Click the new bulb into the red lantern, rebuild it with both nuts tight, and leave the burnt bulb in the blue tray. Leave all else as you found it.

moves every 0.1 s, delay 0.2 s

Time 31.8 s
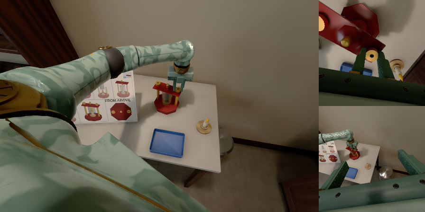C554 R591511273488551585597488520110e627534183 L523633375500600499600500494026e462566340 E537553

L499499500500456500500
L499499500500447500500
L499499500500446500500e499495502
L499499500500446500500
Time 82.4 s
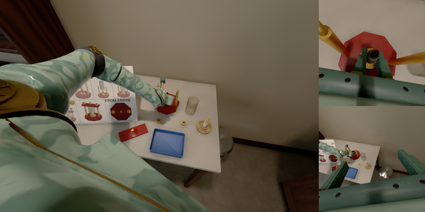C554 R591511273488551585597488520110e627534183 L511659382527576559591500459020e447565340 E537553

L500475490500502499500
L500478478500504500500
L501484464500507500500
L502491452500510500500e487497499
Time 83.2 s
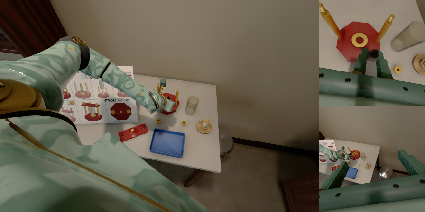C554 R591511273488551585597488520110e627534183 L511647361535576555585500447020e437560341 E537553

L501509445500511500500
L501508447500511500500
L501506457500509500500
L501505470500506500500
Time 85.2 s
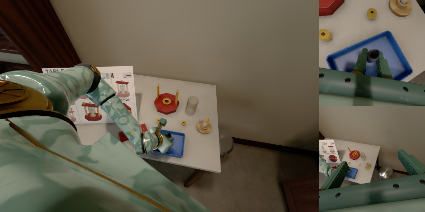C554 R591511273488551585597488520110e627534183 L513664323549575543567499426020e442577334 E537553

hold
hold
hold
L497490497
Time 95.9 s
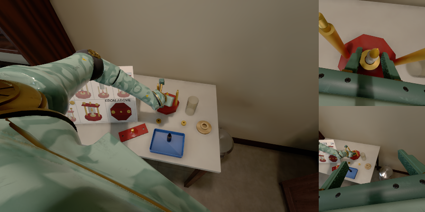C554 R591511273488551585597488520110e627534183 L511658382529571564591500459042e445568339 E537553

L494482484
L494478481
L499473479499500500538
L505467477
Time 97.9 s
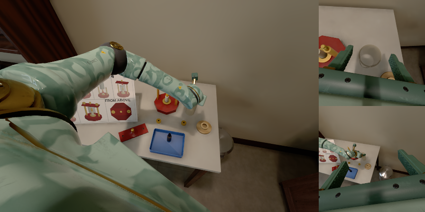C554 R591511273488551585597488520110e627534183 L544638367530574560590500456080e465563341 E537553

L501513503
L501516503
L501516503
L501515502
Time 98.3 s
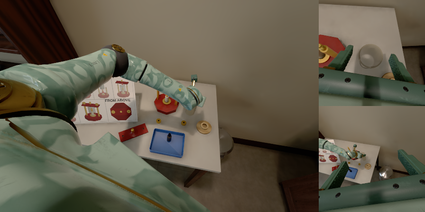C554 R591511273488551585597488520110e627534183 L544642368530574560590499456080e466564340 E537553

L500513502
L500508501
hold
hold
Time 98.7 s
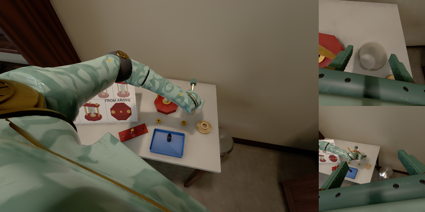C554 R591511273488551585597488520110e627534183 L544649369530574560590500456080e468568338 E537553

L500499499500500500472
hold
L500499500
hold
hold
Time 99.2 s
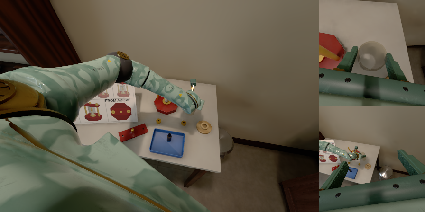C554 R591511273488551586597488520110e627534183 L545649369530574560590499456057e468568338 E537553

hold
L499487501e498489505
L498474504
L496464508
L495457513
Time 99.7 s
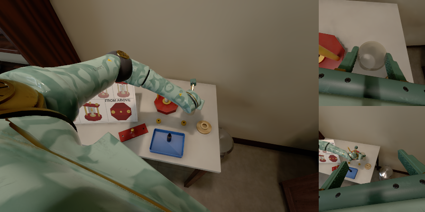C554 R591511273488551585597488520110e627534183 L544647369530574560590499456057e468566338 E537553

L494451517
L492449520500499500500
L488448521
L484451522500499500500
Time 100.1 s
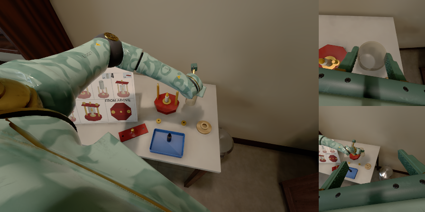C554 R591511273488551586597488520110e627534183 L542629374530574560590500456057e462556343 E537553

L475457524
L466466524500499500500
L459484518
L456501511500499500500e462496495
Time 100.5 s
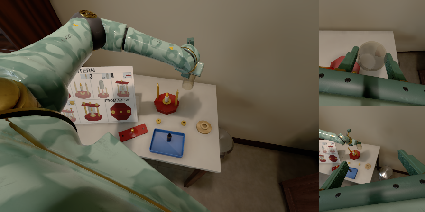C554 R591511273488550586597488520110e627534183 L535608384529574560590499457057e451544346 E537553

L460519498e469504494
L468530485500499501500
L479530481
L489523484500499500500
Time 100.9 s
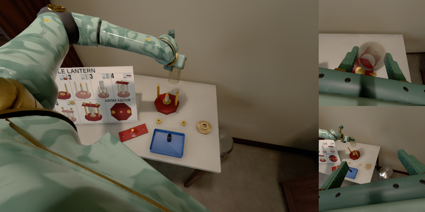C554 R591511273488550586597488520110e627534183 L517608388529574560591499458057e435542344 E537553

L495512491
L498503497
hold
hold
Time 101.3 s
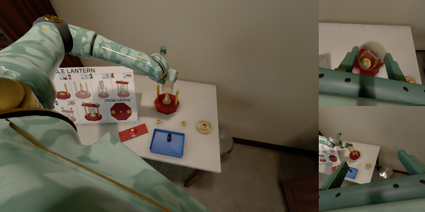C554 R591511273488551585597488520110e627534183 L511618382527574561591500460057e431547342 E537553

L500509499
L500520499
L500527499
L501531499
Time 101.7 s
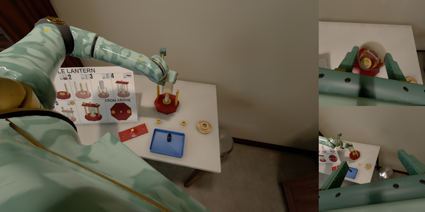C554 R591511273488551585597488520110e627534183 L511621382527575561591500460057e431548342 E537553

L500532499
L500529499
L500522499
L500515499
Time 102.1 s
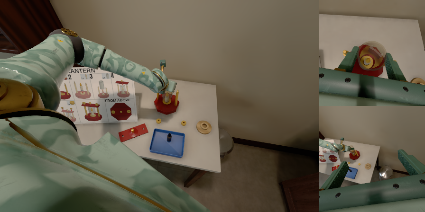C554 R591511273488551585597488520110e627534183 L511635382527575561592500460057e435555342 E537553

L499511499
L500508499
L500504499500501500500
hold
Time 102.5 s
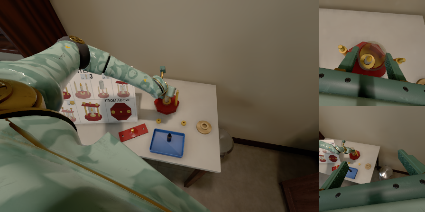C554 R591511273488551585597488520110e627534183 L511642382527575561591500460057e437559341 E537553

L500501500500500500500
hold
hold
L500501500500500500510
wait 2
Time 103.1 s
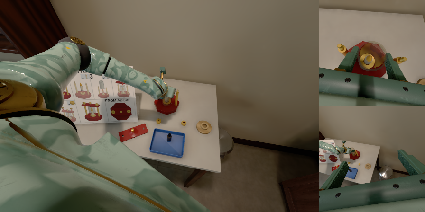C554 R591511273488551586597488520110e627534183 L511642382528574561591500459057e438560341 E537553

hold
hold
hold
hold
L498489498
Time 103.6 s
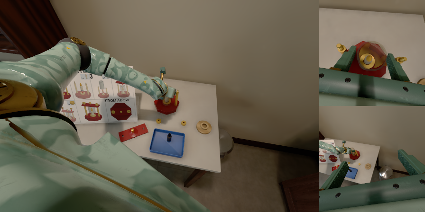C554 R591511273488551586597488520110e627534183 L511643382528574561591500459067e438560341 E537553

L497478495e493485503
L497473493e491482503
L495472492500499500473e488485501
L489479486499495500500e486493498
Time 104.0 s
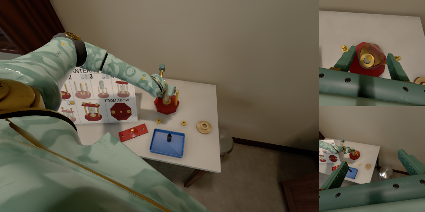C554 R591511273488551586597488520110e627534183 L510637380528574561591500459067e436557342 E537553

L481488478499491500500e486499496
L473501470500486500500e489506495
L468509465500483500500e492513494
L466516463500482501500e496517494
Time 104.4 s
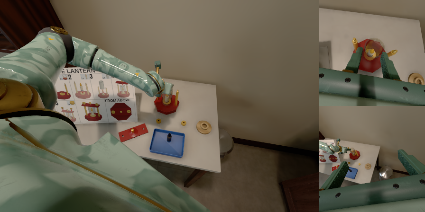C554 R591511273488551585597488520110e627534183 L504629372522574563595499468040e430553341 E537553

L467520463500482501500e500519494
L467523463500482500500e502522493
L467525463500482500500
L468525464500481501500
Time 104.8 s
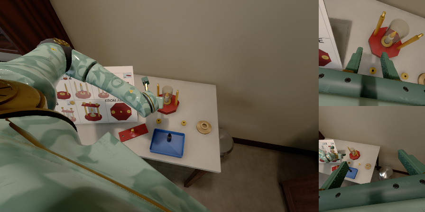C554 R591511273488551585597488520110e627534183 L490636356504575567600500494040e427559338 E537553

L469525464500481501500
L469526464500482500500
L470524466500484500500
L476519472500487501500e501518489
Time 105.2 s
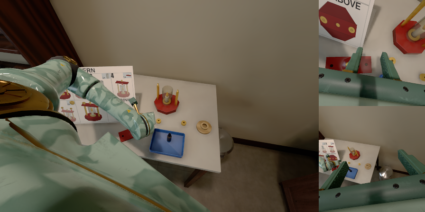C554 R591511273488551585597488520110e627534183 L476646341485574565598500522040e427570334 E537553

L483513480500490501500e502512493
L491507489
hold
hold
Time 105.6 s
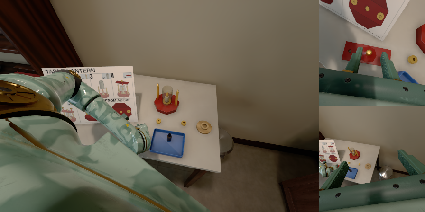C554 R591511273488551585597488520110e627534183 L467654330474574562592501539040e427578329 E537553

hold
L499507503500499500500
L498514506
L497518507
L497518508
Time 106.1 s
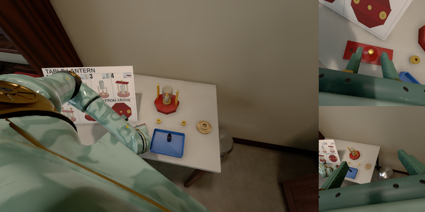C554 R591511273488551586597488520110e627534183 L466655330473574562592501539040e427579329 E537553

L497517507
L497514506
L499508503
L500502501
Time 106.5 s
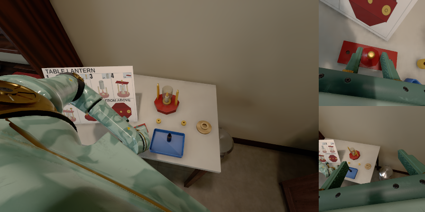C554 R591511273488551585597488520110e627534183 L465663334472574561592501540040e429580328 E537553

L500500500
L500500500500500500460
hold
hold
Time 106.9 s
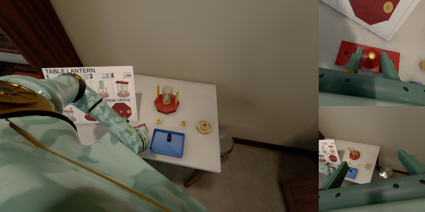C554 R591511273488551586597488520110e627534183 L464666335473574561592501540040e429581328 E537553

hold
hold
hold
L501490500500501500500
L504480501500502500500
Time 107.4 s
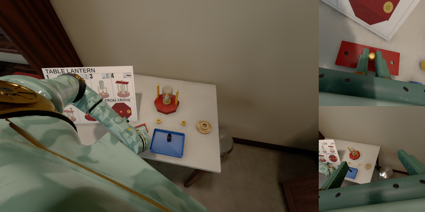C554 R591511273488551585597488520110e627534183 L464666335473574562592501540015e430581328 E537553

L512473504500506500500
L520469507500510500500
L527465509500513500500e503483511
L531463510501514500500
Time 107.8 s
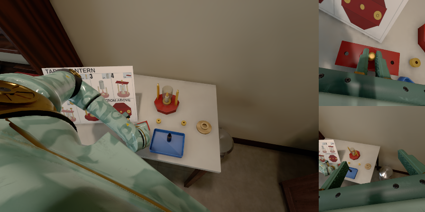C554 R591511273488551586597488520110e627534183 L468656336477574563594501533015e428577330 E537553

L533463513501516500500
L534464516500517500500
L533466520500517500500
L533469525500518499500
